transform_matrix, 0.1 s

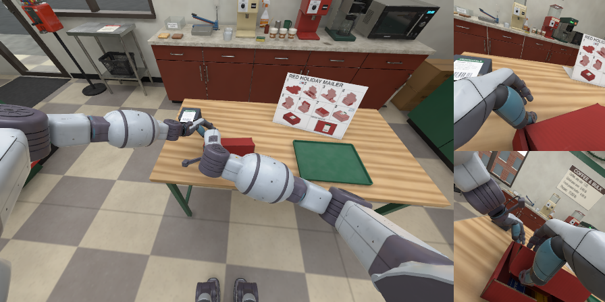R 605 65 142, 36 1 -93, 93 2 36, 60, tips 22 15 153, 30 96 155, 6 96 154. L 769 80 54, -5 -71 -70, -100 7 1, 29, tips 21 -34 153, 30 -83 155, 6 -84 155. Base. Head 0 52. Camera 136 0 714, 62 0 -79, 0 -100 0
right matrix: -0.019 0.932 0.362 0.605 1.000 0.018 0.006 0.065 -0.001 0.362 -0.932 0.142; gripper: 0.060; thumb: 0.022 0.015 0.153; index: 0.030 0.096 0.155; middle: 0.006 0.096 0.154
left matrix: -0.041 -0.998 -0.053 0.769 -0.701 0.067 -0.711 0.080 0.712 0.008 -0.702 0.054; gripper: 0.029; thumb: 0.021 -0.034 0.153; index: 0.030 -0.083 0.155; middle: 0.006 -0.084 0.155
base: 0.000 0.000 0.000
head: 0.001 0.908

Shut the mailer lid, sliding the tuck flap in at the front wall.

right matrix: -0.019 0.897 0.442 0.600 1.000 0.018 0.006 0.064 -0.003 0.442 -0.897 0.125; gripper: 0.045; thumb: 0.022 0.020 0.153; index: 0.030 0.095 0.155
left matrix: -0.041 -0.998 -0.050 0.769 -0.701 0.064 -0.711 0.079 0.712 0.006 -0.702 0.053; gripper: 0.032; thumb: 0.022 -0.031 0.153
